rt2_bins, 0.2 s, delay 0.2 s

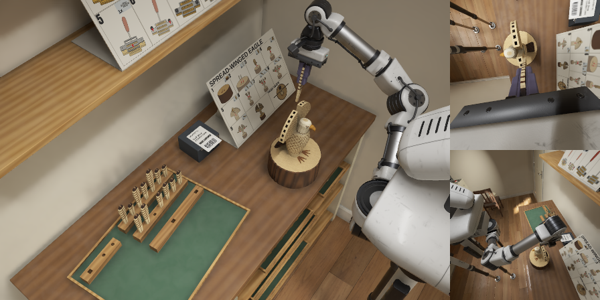R 643 -267 1253, -2 20 -98, 100 7 -1, 6. Base. Camera 176 717 2209, 39 -49 -78, -79 -61 -1

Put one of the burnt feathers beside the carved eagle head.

0 126 127 128 128 128 126 254 128 128 128
